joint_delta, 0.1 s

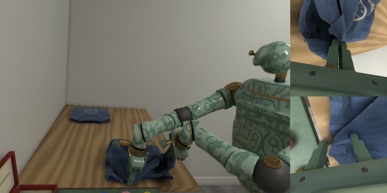R joints 73 3 -63 50 78 -111 -99, 628 -103 822, 12 -16 -98, -11 -98 15, 48. L joints 76 14 -81 96 89 -63 92, 459 -127 904, 7 -65 -76, -8 -76 65, 4. Torso joints 288. Base. Camera 858 682 1319, -31 -93 -19, -95 29 11

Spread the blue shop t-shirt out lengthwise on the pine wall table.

R500499500497498503497500 L500500500500500501499497 B500500500
